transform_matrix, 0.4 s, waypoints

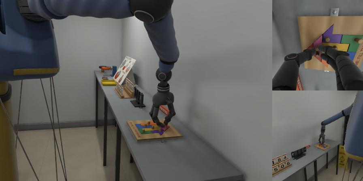R 624 -450 899, 14 7 -99, -95 28 -11, 10, tips 0 -17 178, 15 10 177, -15 21 178. Base. Camera -12 -1251 1321, 49 84 -25, 87 -49 5
matrix: -0.271 -0.953 0.138 0.624 -0.956 0.283 0.075 -0.450 -0.110 -0.112 -0.988 0.899; gripper: 0.010; thumb: 0.000 -0.017 0.178; index: 0.015 0.010 0.177; middle: -0.015 0.021 0.178
base: 0.000 0.000 0.000

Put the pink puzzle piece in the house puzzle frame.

matrix: -0.271 -0.953 0.139 0.625 -0.956 0.283 0.076 -0.449 -0.111 -0.112 -0.987 0.892; gripper: 0.000; thumb: 0.000 -0.013 0.177; index: 0.015 0.006 0.175
base: 0.000 0.000 -0.001
